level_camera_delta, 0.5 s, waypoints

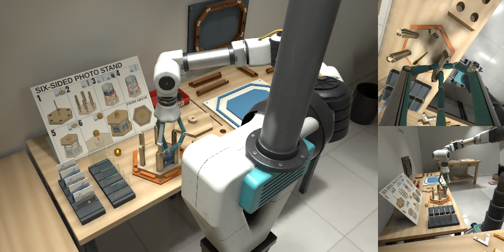R -50 822 851, 0 100 0, 59 0 -81, 13, tips 0 -13 199, 11 7 199, -11 7 199. Camera 937, 2 64 77, 100 -3 0

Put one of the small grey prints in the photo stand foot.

R492464495t500500500i500500500m500500500
